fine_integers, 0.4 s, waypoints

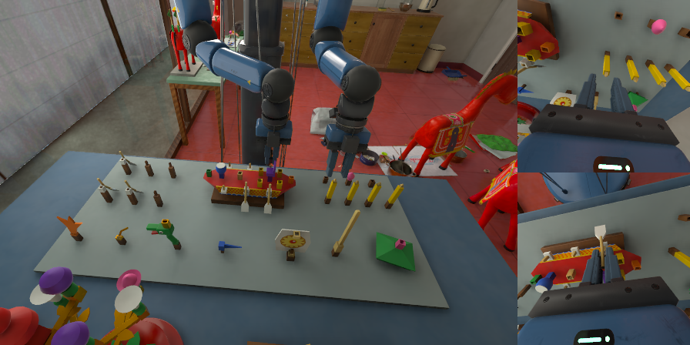R 338 68 111, 0 0 -100, 0 100 0, 12. L 405 245 142, 21 0 -98, -1 100 0, 30. Base. Camera 869 53 560, -72 -3 -69, -7 100 4
33824,6751,11143,42,-31410,11,1151,40461,24502,14209,-166,29344,-28,2952,0,0,0

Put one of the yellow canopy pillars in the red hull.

33905,6823,10817,45,-31414,-34,715,40472,24784,13682,-176,29353,49,2951,5,-6,-3
